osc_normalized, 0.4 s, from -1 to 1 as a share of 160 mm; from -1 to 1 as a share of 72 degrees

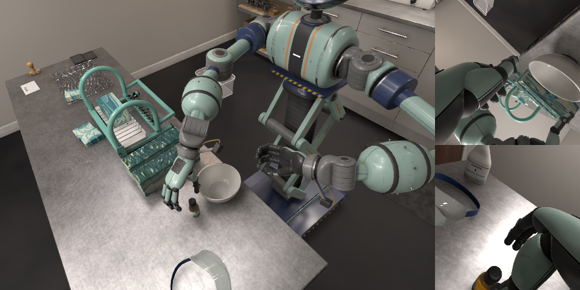R 728 142 105, 1 13 -99, 98 18 3, 62, tips 15 8 124, 21 85 125, 4 86 125, -12 86 122. L 540 238 198, 80 -60 -7, 57 72 40, 0, tips 64 -96 80, 23 -80 105, 5 -84 111, -13 -78 106. Camera 868 562 775, -37 -58 -73, -79 60 -7

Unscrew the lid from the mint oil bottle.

[-0.061, 0.020, -0.131, 0.004, -0.003, 0.000, 0.00, 0.001, 0.041, 0.000, 0.000, -0.053, 0.000, 0.000, -0.046, 0.000, 0.000, -0.050, 0.000, 0.000, 0.000, 0.000, 0.000, 0.000, 0.000, 1.00, 0.000, 0.000, 0.000, 0.000, 0.000, 0.000, 0.000, 0.000, 0.000, 0.000, 0.000, 0.000]
